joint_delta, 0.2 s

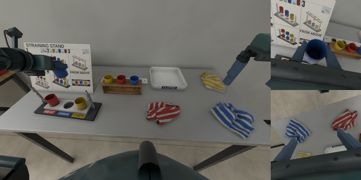R joints -16 129 32 111 -52 86 -144, 375 -299 295, 0 0 -100, 0 100 0, 110. L joints 110 93 -98 128 61 -58 -134, 474 385 252, 81 2 -58, 3 -100 0, 49. Torso joints 395. Base. Head 6 43. Camera 111 9 478, 73 7 -68, 10 -100 0

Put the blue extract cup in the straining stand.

R498497498497498499496500 L500494500499497497504497 B485511527
